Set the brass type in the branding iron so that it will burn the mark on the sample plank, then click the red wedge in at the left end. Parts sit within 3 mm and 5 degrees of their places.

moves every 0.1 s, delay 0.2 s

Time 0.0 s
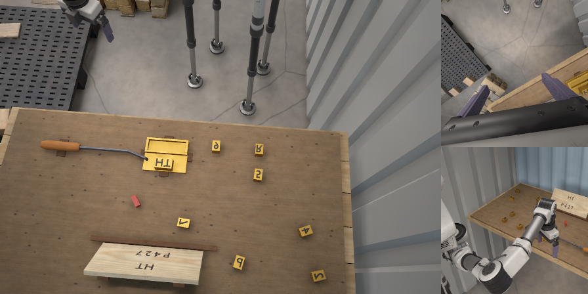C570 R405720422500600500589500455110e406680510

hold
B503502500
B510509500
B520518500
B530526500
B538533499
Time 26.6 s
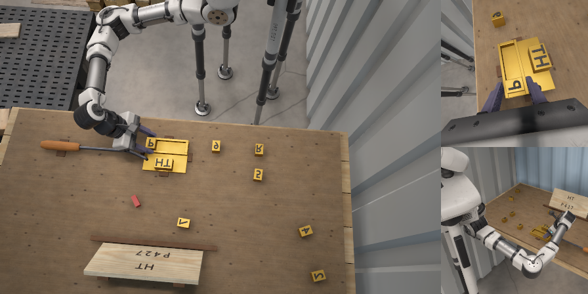C570 R446767350560580494489500401047e414735442

R524475487500507500500
R539483478500511499500
R550492472500514499500
R554499469500516499500
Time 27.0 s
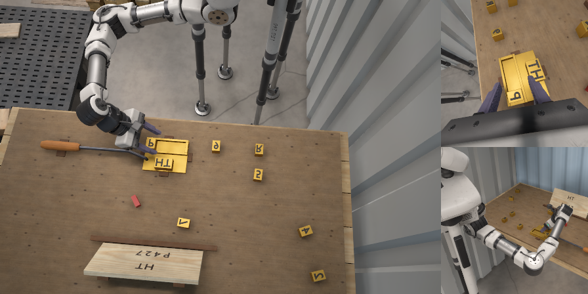C570 R451759347560580491485500401055e413731440

R555501469499516499500
R555502469499516499500
R555502469499516499500
R554502469499517499500e506496463
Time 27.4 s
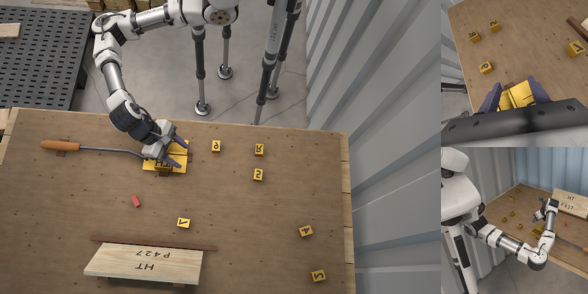C570 R475757333557579477462500407055e413731431

R554501469499517500500e509495457
R554501468499516500500
R554502468499516499500
R554502468499517499500
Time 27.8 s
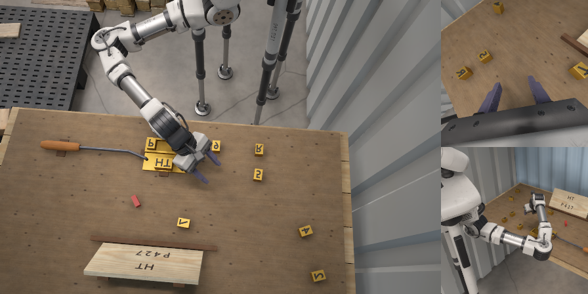C570 R497758321550579464442500419055e415729416

R554502469499517499500e527496446
R554501469499516500500e533499445
R553501469499516500500
R553501469498517500500
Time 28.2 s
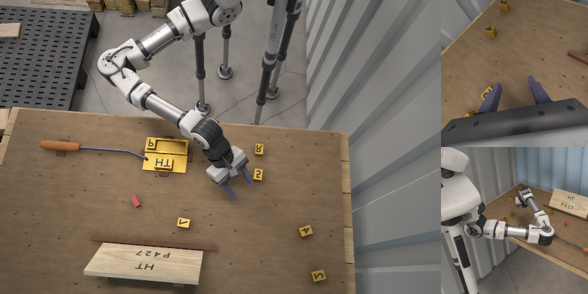C570 R516758309543578455427501432055e424726394

R553501469498517500500
R553501469499517500500
R552501470499516500500
R546501473499514500500
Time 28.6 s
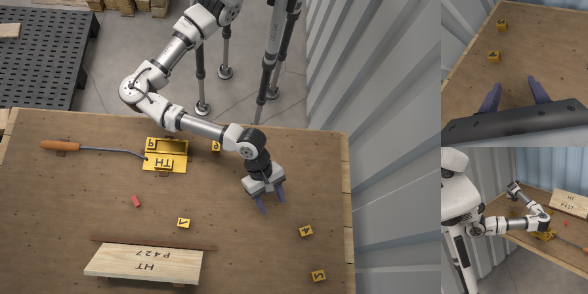C570 R541759295530577444412500453055e442725372

R539501477499512500500
R527500483499509500500
R517500489499506500500
R509500494499504500500
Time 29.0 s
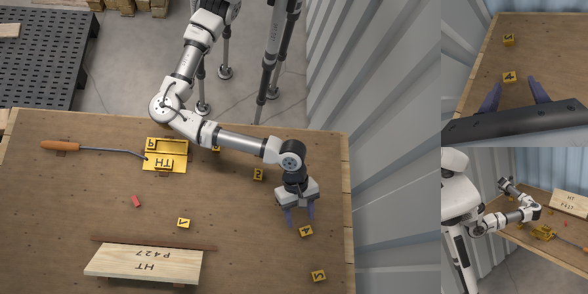C570 R559759285520577440405500470055e464723358

hold
R501500499
hold
hold
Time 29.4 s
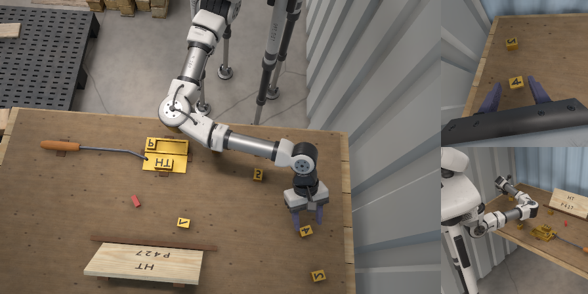C570 R562759283517577438403500474055e470723355

hold
R501505496500499500500
R501511493500498500500
R502517492
R502520494500499500500
R501519497
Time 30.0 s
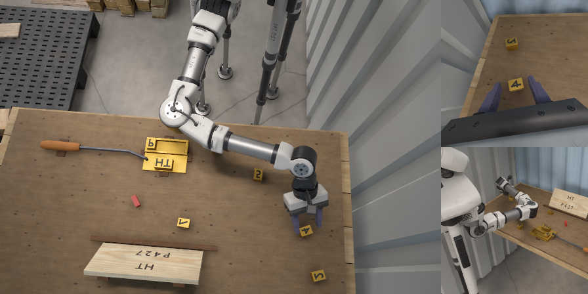C570 R562762281518577438404500473055e471724355

R500514499
R500507500
hold
hold
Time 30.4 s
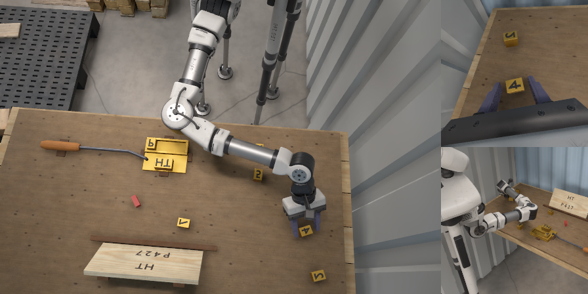C570 R563768280518577438404500472055e472727355

R500500500500500500460
R500500500500500500460
R500500500500500500460
hold
R500500500500500500460
R500500500500500500464
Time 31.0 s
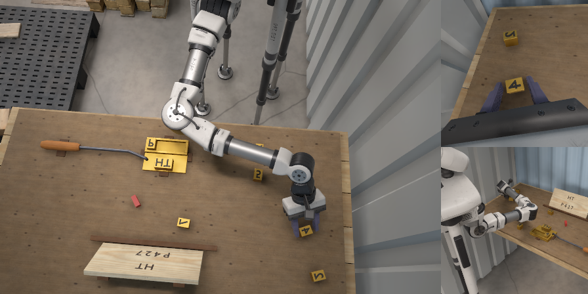C570 R563769280518577438404500472050e472728355

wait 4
R499491500
R497482502
R487473506500505500500
R473471513500510500500
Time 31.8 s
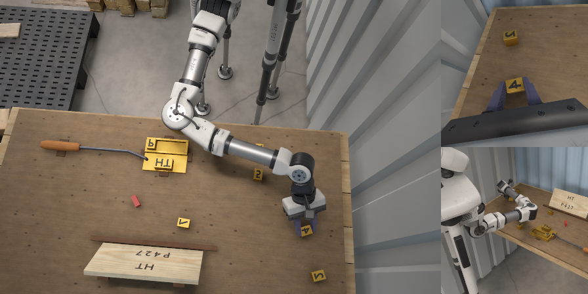C570 R563768280518577438404500472035e472727355

R456477519500516500500
R445486524501521500500
R439493527502523500500
R438496529502524500500
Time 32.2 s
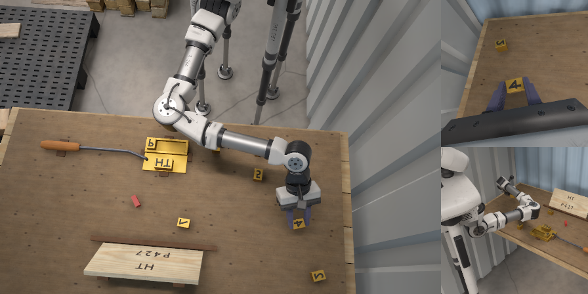C570 R555759283512577437402500481035e465723357

R437497529501524501500
R438497529501524501500e468492520
R438497530501524500500e467478521
R438497531501525500500e464458523
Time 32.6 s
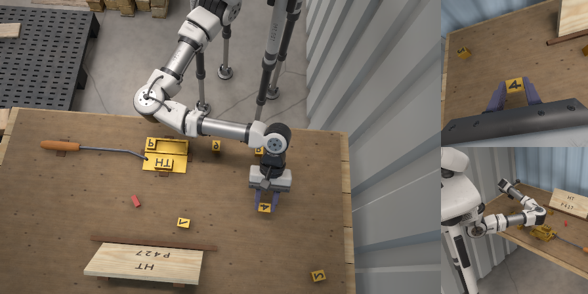C570 R528756296490578438401500517035e451724365

R439498533501526500500
R439498534501528500500
R442499535501529500500e479434526
R443499536500530500500e485411527
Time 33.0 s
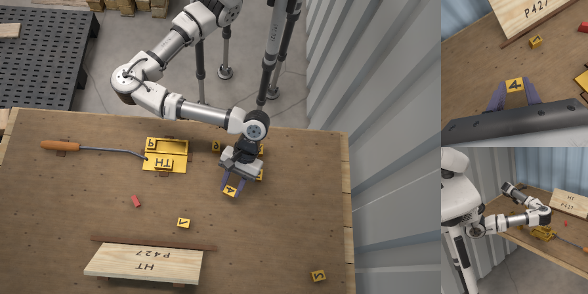C570 R503755309470579446413500549035e438713374

R444498538500532501500e488431527
R449501538500531500500e492464524
R456502535500530501500e491480520
R459501535500530502500e490491518
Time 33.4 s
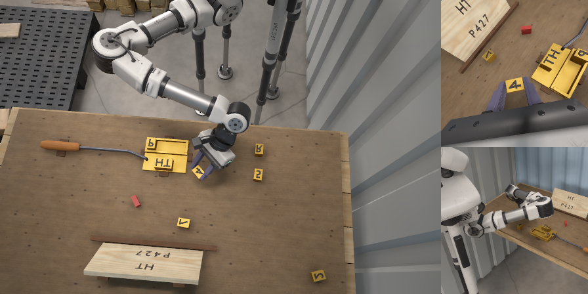C570 R483754322453579460436501577035e430690385

R462501536500529502500e491491518
R463502535500529502500e493484519
R467504531500526501500e494489517
R473508526500522501500
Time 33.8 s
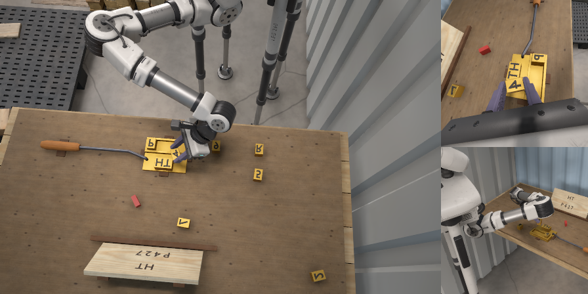C570 R463755338439578486478500598035e427683393

R483512516500514501500
R492513507
R499510501500502500500
R500505501
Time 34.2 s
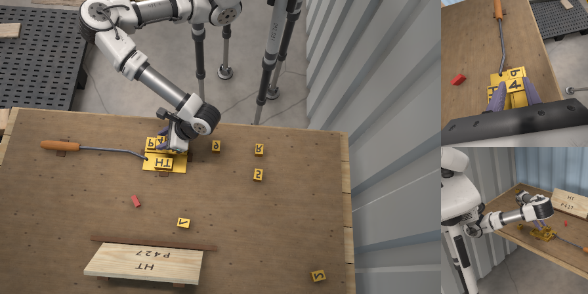C570 R452759349436577505509500600035e424682399

hold
R500500500
hold
hold
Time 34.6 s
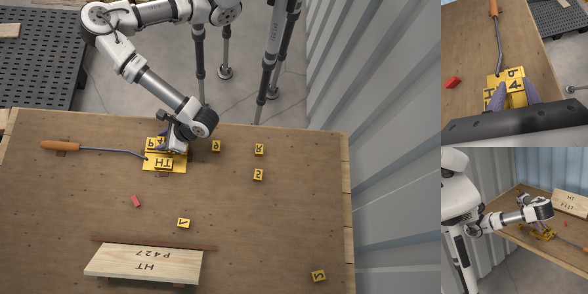C570 R451761349436577506510500599035e423684399

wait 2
R500500500
R499501501
R498502501500499500500
R498502501
R499503500
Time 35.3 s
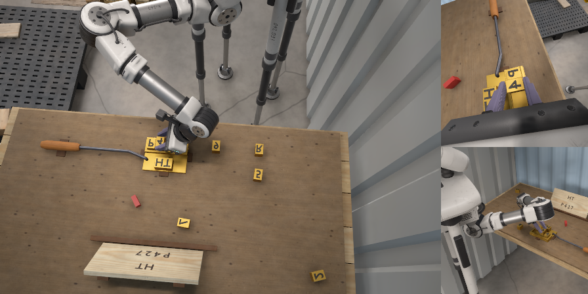C570 R451762349436577506510500599035e423684398

R500504500
R500505500
R500505500
R499505500
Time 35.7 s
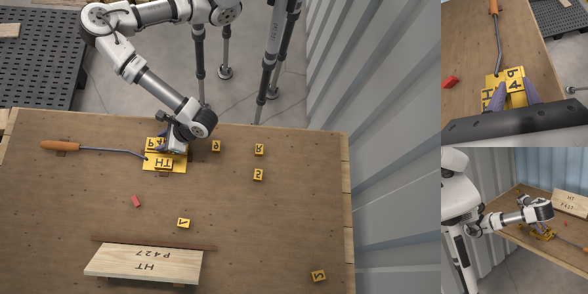C570 R451764350436577506509500600035e423684399

R498505500
R498505500
R499505500
hold
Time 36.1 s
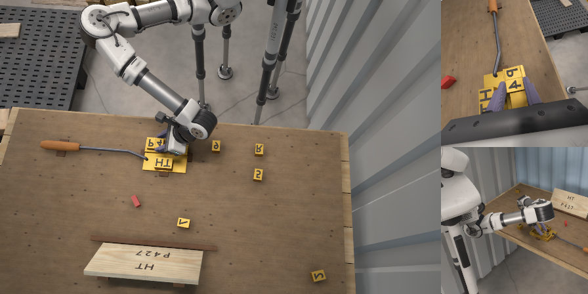C570 R450766350436577506509500600035e423686398

hold
R499502500500500500510
R500501500500500500512
hold
hold
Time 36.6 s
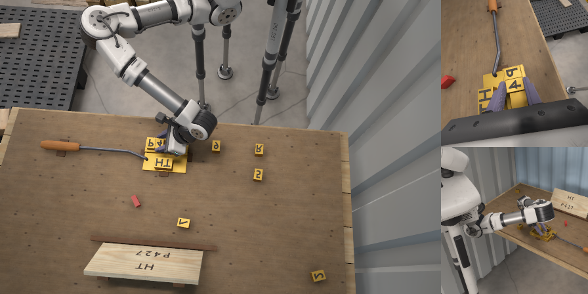C570 R450766350436577506509500600035e423686398

hold
R500499500
hold
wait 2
R500491500
